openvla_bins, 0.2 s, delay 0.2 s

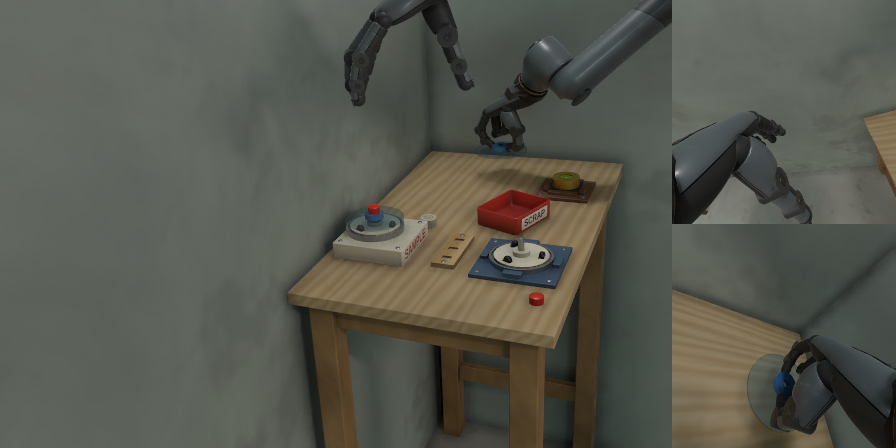R 339 -153 1599, 9 91 41, -54 -30 78, 16, tips 17 24 107, 26 68 109, 6 45 63, -13 42 57. L 83 -156 865, 9 91 40, 100 -8 -3, 96, tips 17 13 122, 29 -106 123, 6 -107 125, -18 -107 121. Base. Camera 612, -9 -91 -41

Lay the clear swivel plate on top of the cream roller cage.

125 144 95 128 128 128 1 128 128 128 128 128 128 128 128 128 128 128 128 128 128 128 128 128 128 255 128 128 128 128 128 128 128 128 128 128 128 128 128 128 128
